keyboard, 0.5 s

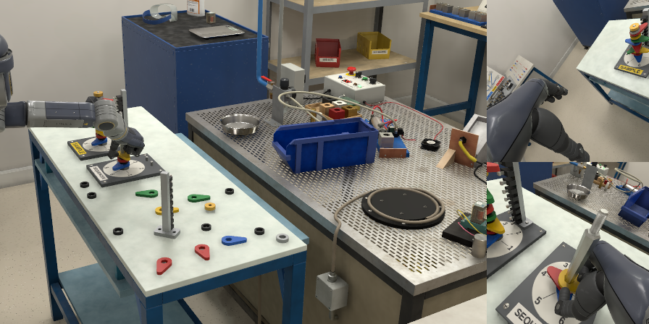R -350 833 1867, -29 91 29, 72 1 69, 19, tips 17 23 107, 17 70 108, 6 44 66, -10 42 58, -21 41 53. L -728 544 1794, 0 100 0, 5 0 -100, 96, tips 15 12 123, 21 -106 124, 4 -106 125, -13 -107 122, -28 -104 102. Base. Camera 886, 1 41 91, 100 -2 0

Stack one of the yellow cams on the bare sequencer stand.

R> d4 r3 s5 z5 thumb -1 -7 2 index -2 8 1
